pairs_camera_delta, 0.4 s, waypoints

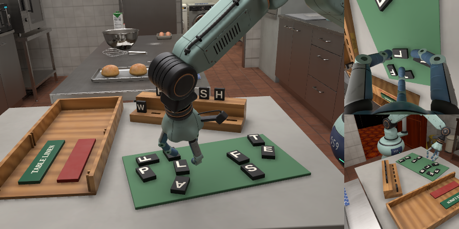R 39 90 824, 15 66 74, -50 70 -52, 48, tips 0 -32 146, 28 16 146, -27 16 146. Base. Camera 481, -4 -93 -37

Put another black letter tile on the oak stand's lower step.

position x=-22 y=+46 z=-38 rotation rx=-1.0 ry=-12.1 rz=-14.4 thumb thumb_x=+0 thumb_y=+1 thumb_z=+0 index index_x=+0 index_y=+0 index_z=+0 middle middle_x=+0 middle_y=+0 middle_z=+0 | base forward=+0 left=+0 turn_left=+0.0
